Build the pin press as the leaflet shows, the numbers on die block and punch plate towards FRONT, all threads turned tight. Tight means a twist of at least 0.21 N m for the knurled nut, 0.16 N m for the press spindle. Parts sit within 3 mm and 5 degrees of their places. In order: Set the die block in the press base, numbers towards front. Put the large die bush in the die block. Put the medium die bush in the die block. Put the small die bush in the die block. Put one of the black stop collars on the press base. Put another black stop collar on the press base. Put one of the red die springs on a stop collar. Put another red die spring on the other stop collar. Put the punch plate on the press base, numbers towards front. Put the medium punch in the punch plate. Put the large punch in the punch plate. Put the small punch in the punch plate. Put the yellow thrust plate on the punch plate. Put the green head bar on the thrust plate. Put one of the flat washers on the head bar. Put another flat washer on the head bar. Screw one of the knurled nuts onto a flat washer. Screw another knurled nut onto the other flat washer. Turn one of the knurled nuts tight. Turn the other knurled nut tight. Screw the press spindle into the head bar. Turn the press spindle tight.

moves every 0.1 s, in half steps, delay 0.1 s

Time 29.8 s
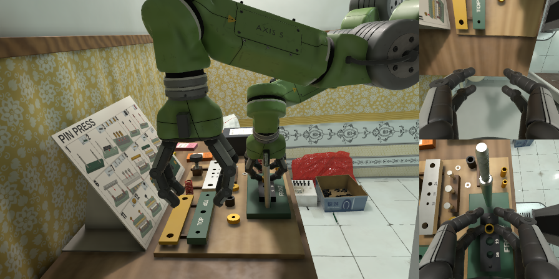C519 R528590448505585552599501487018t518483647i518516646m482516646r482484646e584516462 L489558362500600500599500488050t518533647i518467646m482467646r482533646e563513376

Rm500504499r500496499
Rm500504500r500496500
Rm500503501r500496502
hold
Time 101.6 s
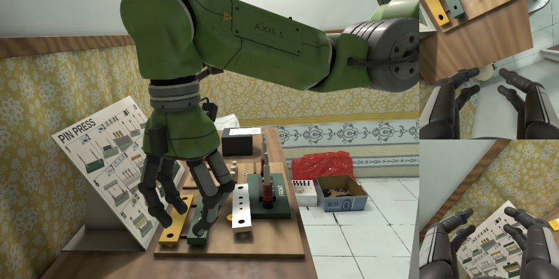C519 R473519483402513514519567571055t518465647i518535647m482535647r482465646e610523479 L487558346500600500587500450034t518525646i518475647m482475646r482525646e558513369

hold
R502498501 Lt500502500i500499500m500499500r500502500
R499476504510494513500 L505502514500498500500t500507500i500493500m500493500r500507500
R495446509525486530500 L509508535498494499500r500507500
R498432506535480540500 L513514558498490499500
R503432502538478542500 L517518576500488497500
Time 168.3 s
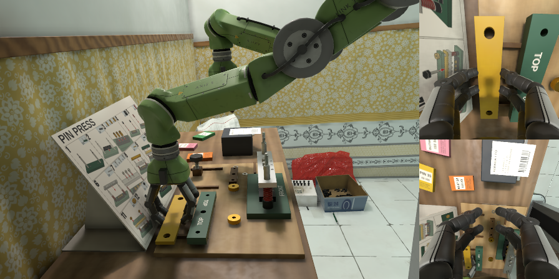C519 R507557506500600500600500497022t518481647i518519646m482519647r482481647e579513486 L469599417500600500599500488034t518525646i518475646m482476646r482526646e539509397

L534436511e544522496
L558428520501502498500e559530495
L575432527
L585442530
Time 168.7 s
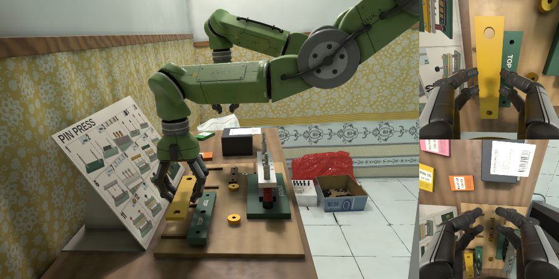C519 R507557506500600500600500497022t518481647i518519646m482519647r482481647e579513486 L478585420499600501599501487034t518525646i518475646m482476646r482526646e549514395

L588448530
L588448533
L588450533500502497500t500479492i500530488m500530488r500472489
L590450531
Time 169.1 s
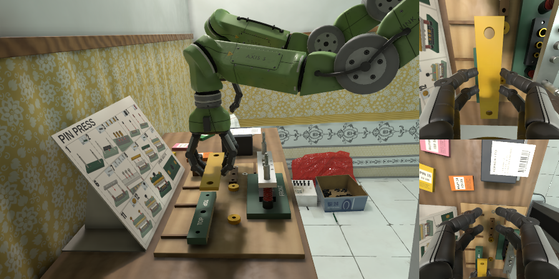C519 R507557506500600500600500497022t518481647i518519646m482519647r482481647e579513486 L496573427499600501599501487034t518525646i518475646m482476646r482526646e565518394

L590450531
L590450534
L588456533500502497500
L584464529
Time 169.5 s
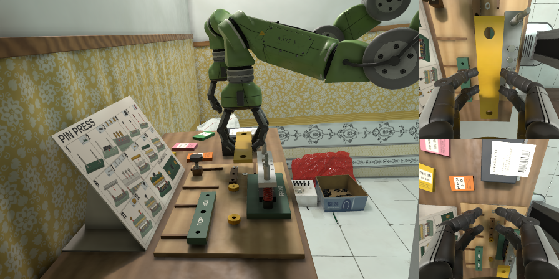C519 R507557506500600500600500497022t518481647i518519646m482519647r482481647e579513486 L516563434499600500599501486034t519525646i518475646m482476646r482526646e577517391

L561486522
L537506514
L518514506
L507510501
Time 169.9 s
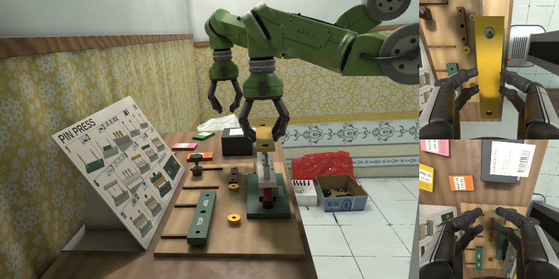C519 R507557506500600500600500497022t518481647i518519646m482519647r482481647e579513486 L527561438500600500599500485034t519525646i518475646m482476646r482526646e584515389

hold
L501498498501500498500
hold
hold
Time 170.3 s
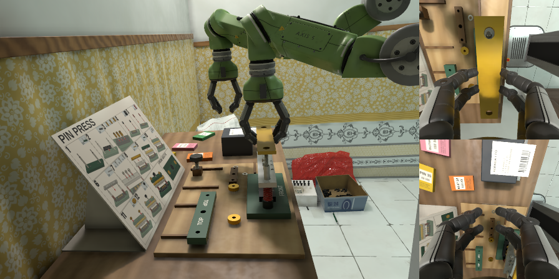C519 R507557506500600500600500497022t518481647i518519646m482519647r482481647e579513486 L527562439501600501599499485034t519525646i518475646m482476646r482526646e584515389

L502504501
L502512501499500502500
Re497498500 L500520500e500518500
Re497506500 L501526498e499512502
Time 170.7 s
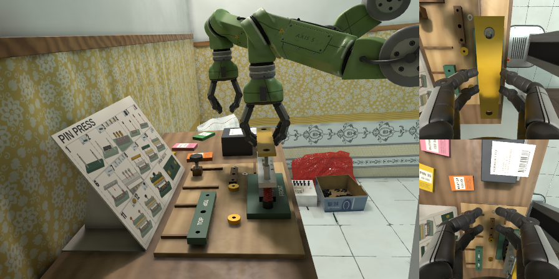C519 R507557506500600500600500497022t518481647i518519646m482519647r482481647e579513486 L527564439500600500599500485034t519525646i518475646m482476646r482526646e584516389

L501528498
L503526500
L503524500
L502516497
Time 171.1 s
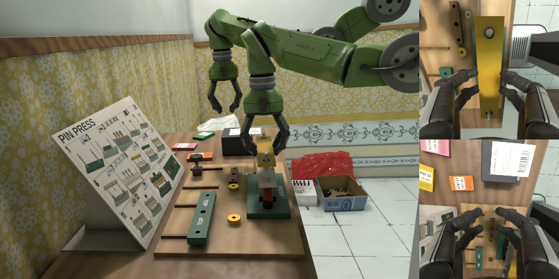C519 R507557506500600500600500497022t518481647i518519646m482519647r482481647e579513486 L527571439500600500599499485034t519525646i518475646m482476646r482526646e584518389

L502508497
hold
hold
hold
L503508500
